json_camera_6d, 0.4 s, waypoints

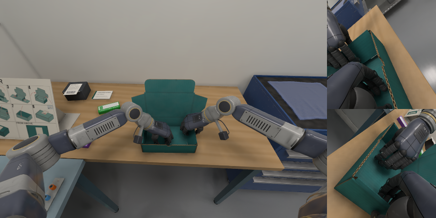R 136 116 662, 7 55 83, -100 3 6, 21, tips 18 30 123, 21 66 124, 4 67 124, -13 67 122, -28 68 109. L -7 162 648, 0 71 70, -100 4 -4, 24, tips 15 -27 124, 21 -65 126, 4 -66 125, -12 -66 122, -28 -69 109. Base. Camera 587, 0 -71 -70
{"right": {"position": [0.136, 0.116, 0.662], "rotation": [-0.015, 0.834, -0.552, -0.998, 0.025, 0.064], "gripper": 0.021, "thumb": [0.018, 0.030, 0.123], "index": [0.021, 0.066, 0.124], "middle": [0.004, 0.067, 0.124], "ring": [-0.013, 0.067, 0.122], "little": [-0.028, 0.068, 0.109]}, "left": {"position": [-0.007, 0.162, 0.648], "rotation": [0.058, 0.700, -0.711, -0.998, 0.040, -0.042], "gripper": 0.024, "thumb": [0.015, -0.027, 0.124], "index": [0.021, -0.065, 0.126], "middle": [0.004, -0.066, 0.125], "ring": [-0.012, -0.066, 0.122], "little": [-0.028, -0.069, 0.109]}, "base": [0.000, 0.000, 0.000]}

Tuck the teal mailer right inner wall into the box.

{"right": {"position": [0.141, 0.113, 0.674], "rotation": [-0.014, 0.960, -0.279, -0.999, -0.001, 0.044], "gripper": 0.001, "thumb": [0.015, 0.047, 0.118], "index": [0.020, 0.054, 0.121], "middle": [0.004, 0.062, 0.123], "ring": [-0.013, 0.062, 0.122], "little": [-0.028, 0.064, 0.109]}, "left": {"position": [-0.011, 0.174, 0.658], "rotation": [0.052, 0.700, -0.712, -0.998, 0.018, -0.056], "gripper": 0.026, "thumb": [0.014, -0.027, 0.125], "index": [0.022, -0.069, 0.127], "middle": [0.004, -0.066, 0.125], "ring": [-0.012, -0.065, 0.121], "little": [-0.028, -0.069, 0.109]}, "base": [0.000, 0.000, 0.001]}
